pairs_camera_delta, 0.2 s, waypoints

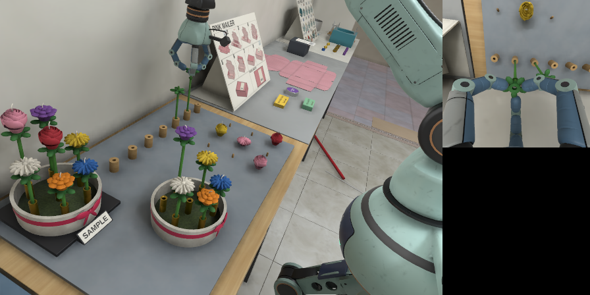R -92 -220 915, -19 81 56, -75 25 -61, 26, tips 0 -23 133, 17 9 131, -18 10 132. Base. Camera 512, 18 -81 -55

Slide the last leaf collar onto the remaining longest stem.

position x=-2 y=+10 z=+7 rotation rx=+0.0 ry=+0.0 rz=+0.1 grip=-15 thumb thumb_x=+0 thumb_y=+5 thumb_z=-3 index index_x=-2 index_y=-3 index_z=-1 middle middle_x=+3 middle_y=-5 middle_z=-2 | base forward=+0 left=+0 turn_left=+0.0
